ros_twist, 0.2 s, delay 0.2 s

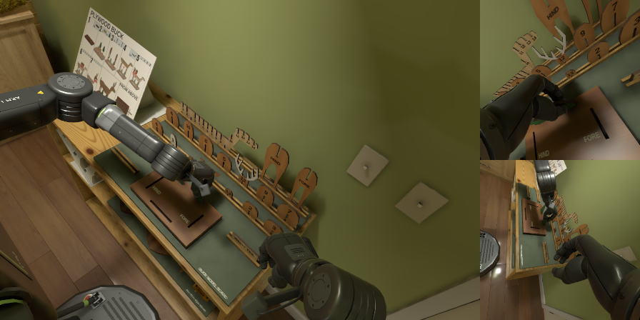R 377 -349 1156, 0 1 -100, 57 82 0, 14, tips 15 32 125, 24 61 126, 6 61 125, -10 40 66, -21 39 59. L 493 -29 942, -8 -2 -100, -100 -4 8, 2, tips 15 -37 125, 24 -54 126, 6 -54 126, -10 -42 57, -22 -41 52. Base. Camera 145 -382 1703, 54 36 -76, 68 -72 14

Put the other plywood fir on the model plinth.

right_twist: {linear: {x: 0.000, y: -0.002, z: -0.001}, angular: {x: 0.00, y: 0.00, z: 0.00}}
right_gripper: {position: 0.014}
right_thumb: {thumb_x: 0.000, thumb_y: 0.000, thumb_z: 0.000}
right_index: {index_x: 0.000, index_y: 0.000, index_z: 0.000}
right_middle: {middle_x: 0.000, middle_y: 0.000, middle_z: 0.000}
right_ring: {ring_x: 0.000, ring_y: 0.000, ring_z: 0.000}
right_little: {little_x: 0.000, little_y: 0.000, little_z: 0.000}
left_twist: {linear: {x: 0.000, y: 0.000, z: 0.000}, angular: {x: 0.00, y: 0.00, z: 0.00}}
left_gripper: {position: 0.000}
left_thumb: {thumb_x: 0.000, thumb_y: 0.000, thumb_z: 0.000}
left_index: {index_x: 0.000, index_y: 0.000, index_z: 0.000}
left_middle: {middle_x: 0.000, middle_y: 0.000, middle_z: 0.000}
left_ring: {ring_x: 0.000, ring_y: 0.000, ring_z: 0.000}
left_little: {little_x: 0.000, little_y: 0.000, little_z: 0.000}
cmd_vel: {linear: {x: 0.000, y: 0.000}, angular: {z: 0.00}}
